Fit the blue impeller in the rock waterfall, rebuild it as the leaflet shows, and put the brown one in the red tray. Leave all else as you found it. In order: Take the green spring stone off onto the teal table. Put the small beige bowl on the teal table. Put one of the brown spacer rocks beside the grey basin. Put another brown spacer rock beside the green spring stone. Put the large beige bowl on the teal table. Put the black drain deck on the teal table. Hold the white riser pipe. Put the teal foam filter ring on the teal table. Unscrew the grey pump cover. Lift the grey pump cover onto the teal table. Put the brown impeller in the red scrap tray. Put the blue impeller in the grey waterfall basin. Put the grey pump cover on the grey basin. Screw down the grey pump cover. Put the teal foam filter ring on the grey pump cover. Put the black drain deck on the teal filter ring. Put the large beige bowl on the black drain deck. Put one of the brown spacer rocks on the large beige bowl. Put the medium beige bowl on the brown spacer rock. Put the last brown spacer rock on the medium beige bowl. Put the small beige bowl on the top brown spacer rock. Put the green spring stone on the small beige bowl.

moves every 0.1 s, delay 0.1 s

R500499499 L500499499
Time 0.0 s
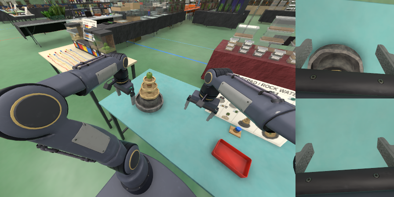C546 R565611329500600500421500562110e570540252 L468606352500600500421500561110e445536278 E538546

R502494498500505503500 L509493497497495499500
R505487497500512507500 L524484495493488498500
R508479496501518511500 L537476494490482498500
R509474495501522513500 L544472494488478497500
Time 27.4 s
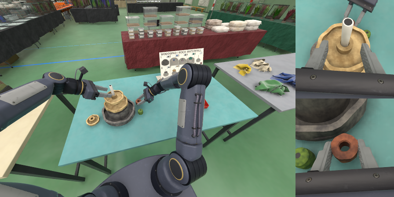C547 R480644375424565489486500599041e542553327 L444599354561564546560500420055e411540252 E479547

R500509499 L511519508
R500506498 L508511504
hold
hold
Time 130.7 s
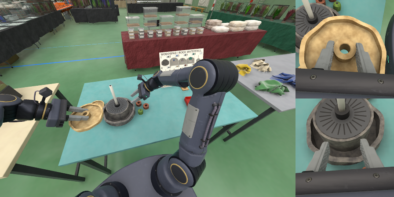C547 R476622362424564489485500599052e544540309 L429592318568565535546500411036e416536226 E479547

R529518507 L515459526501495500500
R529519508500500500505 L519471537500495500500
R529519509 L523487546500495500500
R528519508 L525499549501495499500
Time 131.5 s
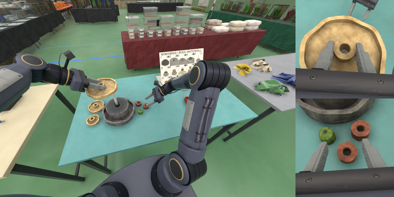C547 R498637368424564489485500599058e548546317 L445579349563565543557499418036e413538245 E479547

R507504501 L508503515
hold
L499499499
hold
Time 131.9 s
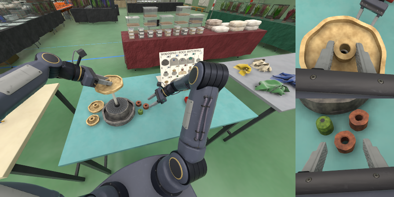C547 R501639369424564489485500599061e549547319 L449581357562564545559500419036e413539252 E479547

hold
hold
R499499499
L499499498
R499499499
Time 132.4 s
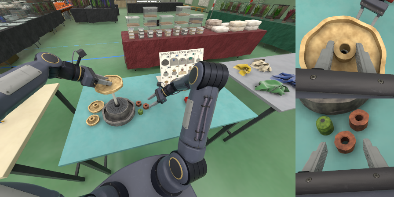C547 R501639369424564489485500599061e549547319 L449581357562564545559500419036e413539252 E479547

hold
hold
L500499499
R499501499 L501500500
R497503499 L502501501
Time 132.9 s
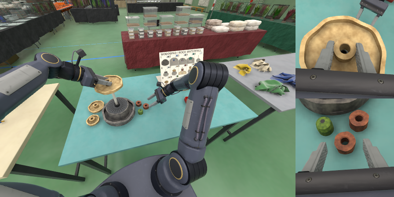C547 R501639369424564489485500599061e548547319 L449581357562564545559500419036e413539252 E479547

R496505498 L502503501
R495506498 L501506500
R495506498 L501511499
R495506499 L500517499
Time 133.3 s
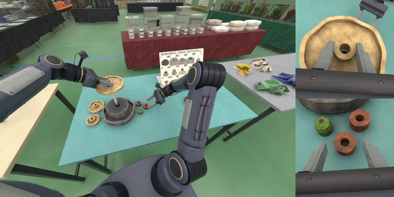C547 R499641369424564489485500599061e548548320 L449583358562564545559500419036e413539253 E479547

R496506498 L500527499
R496506498 L500537499
R496506498 L500543498
R495506498 L499545498
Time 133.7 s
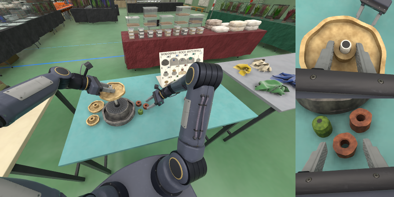C547 R497644369424564489485500599061e547549322 L449597358562564545559500419036e412540254 E479547

R495506499 L500545498
R495505499 L500543498e488512514
R496505498 L500536498
R496504498 L499525498
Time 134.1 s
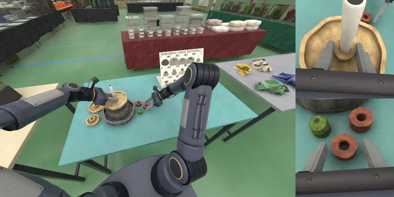C547 R495647368424564489485500599061e546550324 L449617358562564545559500419036e407545261 E479547

R498502499 L500512499
hold
hold
hold
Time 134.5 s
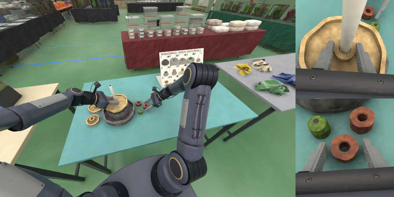C547 R495648368424564489485500599061e546551324 L449621358562564545559500419036e406546262 E479547

R500500499500500500472 L500499499500500500519
hold
R500499499
hold
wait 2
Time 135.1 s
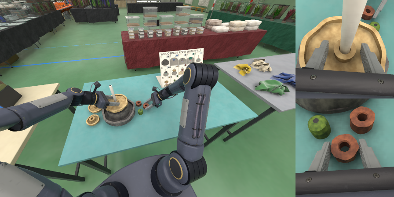C547 R495648368424564489485500599042e546551324 L449621358562564545559500419055e406546262 E479547

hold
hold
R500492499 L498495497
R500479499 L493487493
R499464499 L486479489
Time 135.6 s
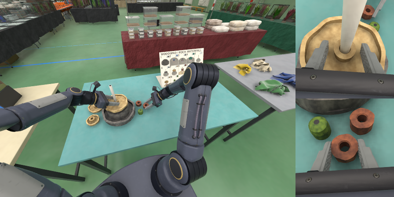C547 R494646368424564489485500599042e546550323 L449619357562564545559500419055e406546261 E479547

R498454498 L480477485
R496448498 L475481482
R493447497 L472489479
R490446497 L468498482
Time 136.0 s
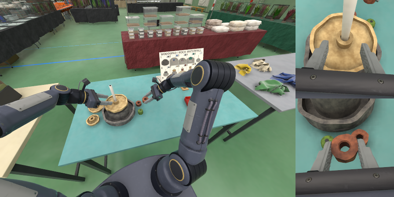C547 R493624368424564489486500599042e549542311 L438611350562564546559500419055e406542251 E479547

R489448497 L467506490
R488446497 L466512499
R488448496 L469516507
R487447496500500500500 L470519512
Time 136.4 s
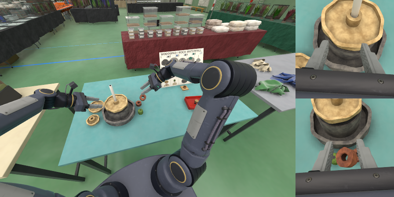C547 R488602367424564489486500599033e551538302 L424615349562564545559500419055e402545252 E479547

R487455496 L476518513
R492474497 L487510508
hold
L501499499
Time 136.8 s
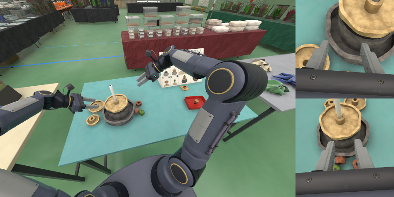C547 R485590366424565489486500599033e552537299 L418620352562564545559500419055e399549257 E479547

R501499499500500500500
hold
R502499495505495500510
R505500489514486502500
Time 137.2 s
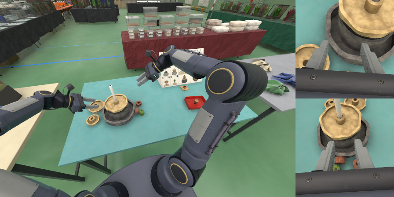C547 R485590365425565489483498599033e552536298 L418620352562564545559500419055e399548257 E479547

R508503484523477503522
R509509482529471503500
R508514484531469503500
R506517490532467504500
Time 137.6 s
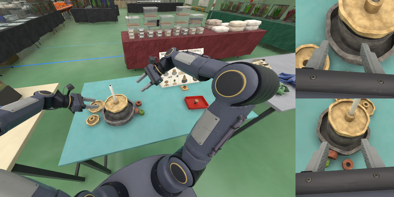C547 R488593360426566486453466582055e555536296 L418620352562564545559500419055e399548257 E479547

R503519495532467504500
R502523497533467503500
R501524497533467503500
R502525498533468503500
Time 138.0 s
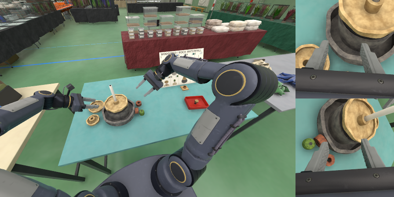C547 R489602358430570483429436528055e556537297 L418620352562564545559500419055e399548257 E479547

R502526499533467504500
R502527499533467504500
R501527499532467503500
R501526499533468503500
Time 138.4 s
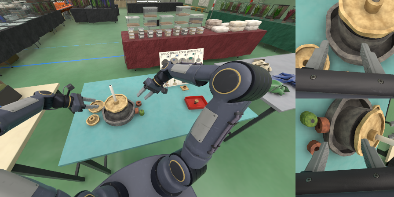C547 R489613357434573485435434462055e555538299 L418620352562564545559500419055e399548257 E479547

R501526500533467503500
R501526499533467504500
R500526499533467504500
R501525500532468503500
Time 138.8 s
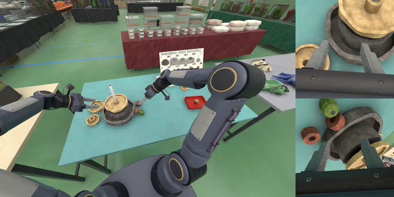C547 R489626358436576491475468409055e556539303 L418620352562564545559500419055e399548257 E479547

R501522500528473503500
R501517500522478502500
R501510499514486501500
R500504499506494501500
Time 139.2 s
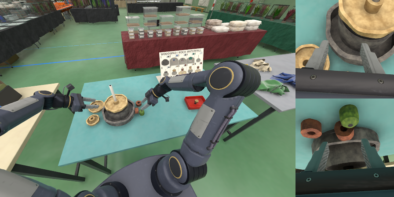C547 R490633358436577494506497400055e557541306 L418620352562564545559500419055e399548257 E479547

hold
hold
hold
R500501501495500499500
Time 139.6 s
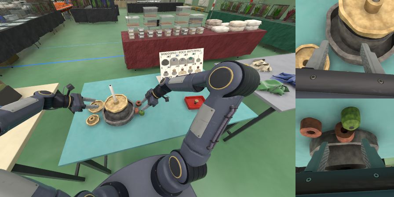C547 R489634358435576494508500400055e557541306 L418620352562564545559500419055e399548257 E479547

R499502503490499499497
R498504503487499498500
R497505502487499499500
R492509499491499499500
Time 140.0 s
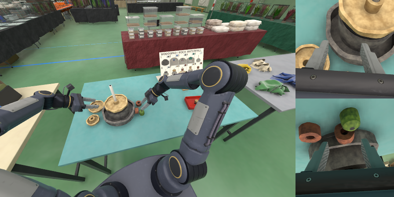C547 R489635359437576483509485401052e555543312 L418620352562564545559500419055e399548257 E479547

R489514498496500500500
R485517495
R485518494e489506511
R486516494
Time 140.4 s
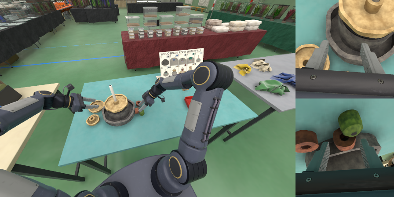C547 R484641358437575478509479403052e552547318 L418620352562564545559500419055e399548257 E479547

R489514495
R494507497
R498502498
hold
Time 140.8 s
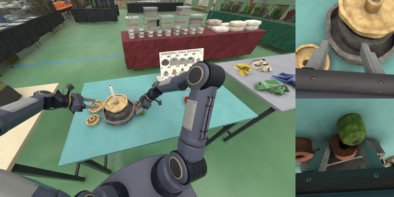C547 R480646356437575478509479403052e548549321 L418620352562564545559500419055e399548257 E479547

R500499500500500500483
hold
hold
hold
hold
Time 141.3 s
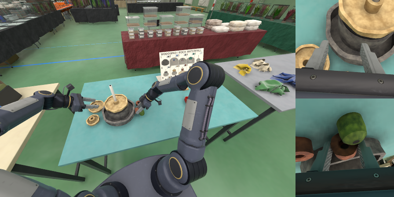C547 R480646357437575478509479403042e548549322 L418620352562564545559500419055e399548257 E479547

hold
R501497499500500500492
R501486499
R502473499
R502467499
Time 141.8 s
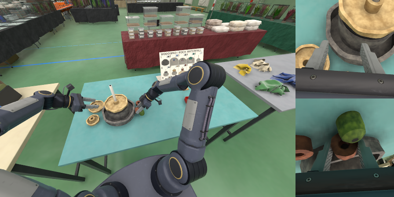C547 R480642356437575478509479403042e549547318 L418620352562564545559500419055e399548257 E479547

R502469499
R501481499
R501493500
hold
